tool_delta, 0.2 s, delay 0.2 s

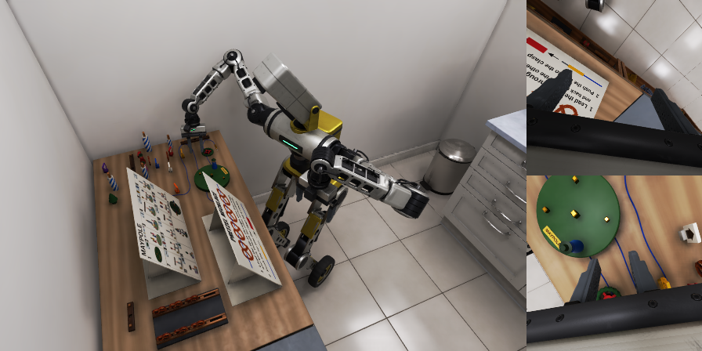R -323 1036 1180, 3 94 -33, -99 -1 -13, 40. L 159 832 665, 0 100 0, 72 0 -69, 110. Base. Camera 1147, 0 72 70, 100 1 0

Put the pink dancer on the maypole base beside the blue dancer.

R491572507487500534500 L500500500 B500500500
